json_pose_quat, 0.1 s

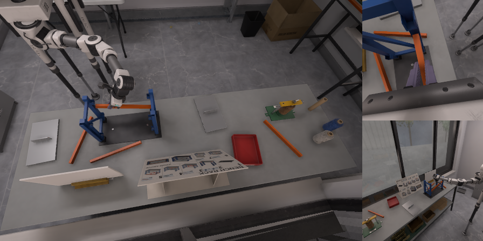R 711 349 178, -4 -58 -81, -100 5 2, 12. Base. Camera 1243 598 981, -42 13 -90, 20 98 5
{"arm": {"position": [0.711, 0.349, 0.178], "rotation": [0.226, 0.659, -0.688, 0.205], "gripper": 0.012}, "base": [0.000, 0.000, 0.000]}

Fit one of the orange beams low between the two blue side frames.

{"arm": {"position": [0.711, 0.347, 0.159], "rotation": [0.195, 0.668, -0.696, 0.175], "gripper": 0.000}}
